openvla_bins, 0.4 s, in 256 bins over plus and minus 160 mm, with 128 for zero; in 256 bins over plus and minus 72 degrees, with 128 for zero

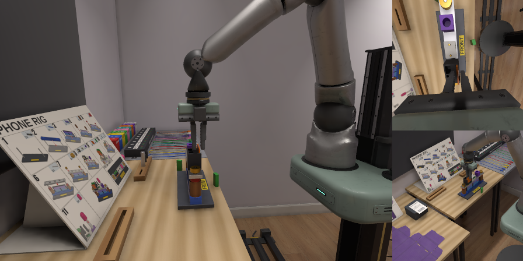R 7 42 624, 1 98 20, 99 -3 10, 13. Base. Camera 1129, -1 -98 -20

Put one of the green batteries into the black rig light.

142 106 141 128 121 127 60 128 128 128
